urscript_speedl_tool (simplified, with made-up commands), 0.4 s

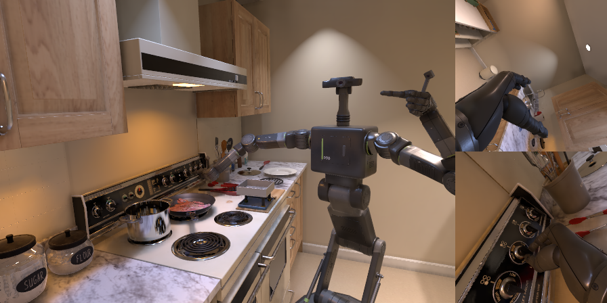R -245 442 1865, -90 17 40, 42 8 90, 0, tips 15 40 123, 16 54 126, 6 43 65, -9 41 58, -21 41 52. L 530 -12 895, -97 -17 -16, -14 -11 98, 96, tips 15 12 123, 21 -106 124, 4 -106 125, -13 -107 122, -28 -104 102. Base. Camera 567, -1 16 99, 100 4 0

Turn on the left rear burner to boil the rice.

right: speedl(in_tool([0.003, -0.025, -0.002, 0.01, 0.00, 0.59]), a=5)
right: rq_move(255)
right: set_thumb([0.000, 0.000, 0.000])
right: set_index([0.000, 0.000, 0.000])
right: set_middle([0.000, 0.003, -0.004])
right: set_ring([-0.003, 0.002, -0.002])
right: set_little([0.000, 0.000, 0.000])
left: speedl(in_tool([0.000, 0.001, -0.001, 0.00, 0.00, 0.01]), a=5)
left: rq_move(0)
left: set_thumb([0.000, 0.000, 0.000])
left: set_index([0.000, 0.000, 0.000])
left: set_middle([0.000, 0.000, 0.000])
left: set_ring([0.000, 0.000, 0.000])
left: set_little([0.000, 0.000, 0.000])
set_base([0.000, 0.000, 0.000])
